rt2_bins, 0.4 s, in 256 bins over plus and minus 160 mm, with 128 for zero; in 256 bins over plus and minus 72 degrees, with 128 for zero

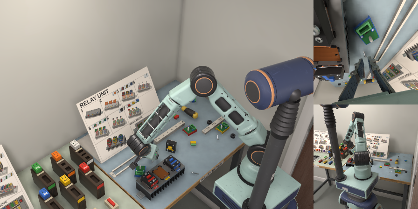R 418 223 49, 28 -50 -82, 87 49 0, 18. Base. Camera -496 985 1382, 58 -49 -65, -62 -78 4

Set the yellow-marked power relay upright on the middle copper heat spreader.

0 128 129 149 128 128 128 222 128 128 128
